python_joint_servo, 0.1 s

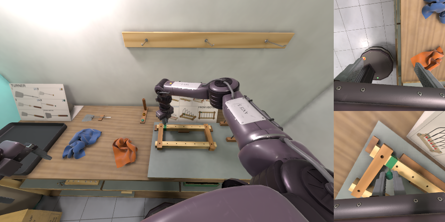R joints 87 27 -107 61 -73 7 110, 593 -216 120, -1 0 -100, 27 -96 0, 14. L joints 154 62 -146 120 -81 24 -166, 399 327 325, 0 0 -100, 84 -54 0, 110. Torso joints 766. Base. Camera 132 -31 720, 65 -28 -70, -39 -92 0
right.servo_j([1.527, 0.470, -1.876, 1.068, -1.267, 0.120, 1.920])
right.gripper.move(0.014)
left.servo_j([2.694, 1.081, -2.543, 2.100, -1.418, 0.422, -2.903])
left.gripper.move(0.110)
torso.move(0.766)
base.move(0.000, 0.000, 0.000)

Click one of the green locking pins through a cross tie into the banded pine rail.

right.servo_j([1.532, 0.353, -1.925, 0.928, -1.246, 0.184, 1.909])
right.gripper.move(0.000)
left.servo_j([2.693, 1.082, -2.544, 2.102, -1.417, 0.420, -2.901])
torso.move(0.767)
